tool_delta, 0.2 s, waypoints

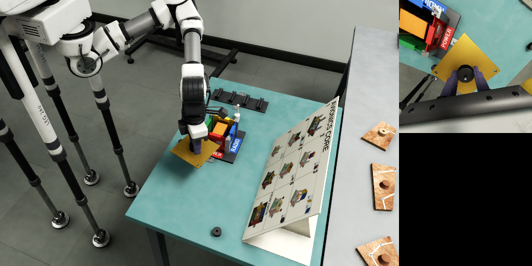R -18 755 657, 1 100 0, 32 0 -95, 35. Base. Camera 884, 0 73 69, 100 1 0

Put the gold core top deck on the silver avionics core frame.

R585436483500500478465 B500500500
